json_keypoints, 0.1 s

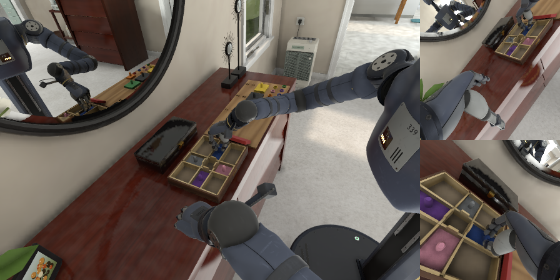R 583 -197 829, 1 -3 -100, 95 -32 2, 10, tips 15 32 124, 24 57 125, 7 58 126, -10 43 56, -22 41 51. L 539 226 951, 0 0 -100, -77 64 0, 96, tips 15 12 123, 21 -106 124, 4 -106 125, -13 -107 122, -28 -104 102. Base. Camera 443 475 1461, 19 -73 -65, -98 -18 -9
{"right": {"points": [582.5, -193.5, 949.4, 569.3, -192.4, 829.2, 597.7, -202.1, 829.7], "thumb": [14.8, 32.2, 124.5], "index": [23.7, 56.8, 125.4], "middle": [6.7, 57.7, 125.8], "ring": [-10.3, 42.9, 56.4], "little": [-22.0, 41.4, 51.1]}, "left": {"points": [538.7, 225.3, 1071.1, 494.3, 262.7, 951.1, 583.5, 188.6, 951.1], "thumb": [15.0, 12.0, 123.1], "index": [21.1, -105.7, 124.2], "middle": [4.0, -106.2, 125.3], "ring": [-12.6, -106.9, 121.5], "little": [-28.2, -104.4, 102.2]}, "base": [0.0, 0.0, 0.000]}

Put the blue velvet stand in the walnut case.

{"right": {"points": [582.3, -193.9, 960.4, 565.0, -191.4, 840.1, 601.8, -203.8, 840.8], "thumb": [14.8, 27.7, 124.5], "index": [23.8, 63.3, 125.3], "middle": [6.7, 64.2, 125.9], "ring": [-10.3, 42.0, 58.3], "little": [-21.4, 40.4, 52.1]}, "left": {"points": [538.7, 225.2, 1071.2, 494.3, 262.6, 951.2, 583.5, 188.5, 951.1]}}
